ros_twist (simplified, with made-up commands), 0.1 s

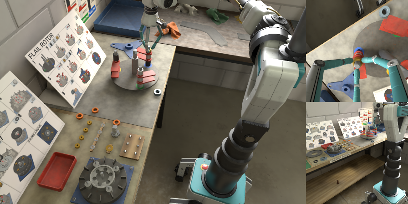R 535 -287 949, 3 -9 -100, 81 59 -3, 27, tips 0 -18 198, 18 11 199, -18 10 200. Base. Camera 234 673 1624, 18 -66 -73, -95 -31 5

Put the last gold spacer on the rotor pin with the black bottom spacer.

twist: {linear: {x: 0.148, y: -0.130, z: 0.015}, angular: {x: 0.06, y: 0.03, z: 0.00}}
gripper: {position: 0.045}
thumb: {thumb_x: 0.000, thumb_y: -0.069, thumb_z: 0.005}
index: {index_x: 0.059, index_y: 0.034, index_z: 0.000}
middle: {middle_x: -0.052, middle_y: 0.033, middle_z: 0.000}
cmd_vel: {linear: {x: 0.000, y: 0.000}, angular: {z: 0.00}}
